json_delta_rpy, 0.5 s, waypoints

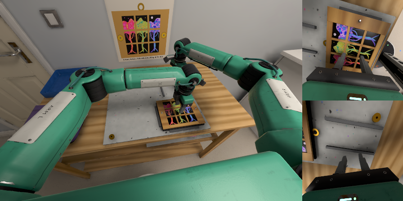R 727 -290 79, -1 1 -100, 95 32 0, 38. L 471 -228 77, 1 1 -100, -100 -4 -1, 46. Base. Head -10 49. Camera 133 -17 555, 65 -11 -75, -17 -99 0

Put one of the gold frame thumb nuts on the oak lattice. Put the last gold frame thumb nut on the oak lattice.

{"right": {"position": {"x": 40.2, "y": 88.0, "z": -1.8}, "rotation": {"roll": -0.1, "pitch": 0.0, "yaw": 0.0}}, "left": {"position": {"x": -23.5, "y": 114.3, "z": 2.5}, "rotation": {"roll": -0.3, "pitch": -0.1, "yaw": 31.5}, "grip": 0.34}, "head": {"pan": -0.1, "tilt": 0.1}}
